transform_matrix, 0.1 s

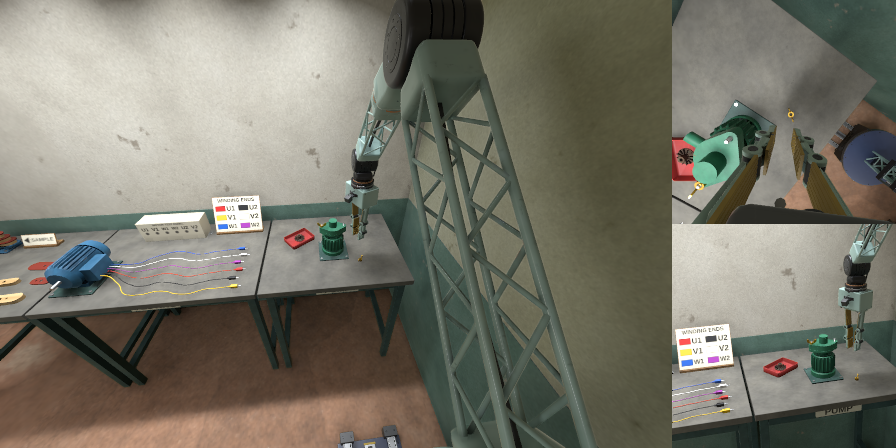R 862 10 172, 0 1 -100, -90 -44 0, 30. Camera 67 200 803, 81 -9 -58, -11 -99 0
matrix: 0.440 -0.898 0.001 0.862 -0.898 -0.440 0.008 0.010 -0.006 -0.004 -1.000 0.172; gripper: 0.030

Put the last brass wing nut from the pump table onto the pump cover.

matrix: 0.631 -0.776 -0.001 0.856 -0.776 -0.631 -0.001 -0.003 0.000 0.001 -1.000 0.126
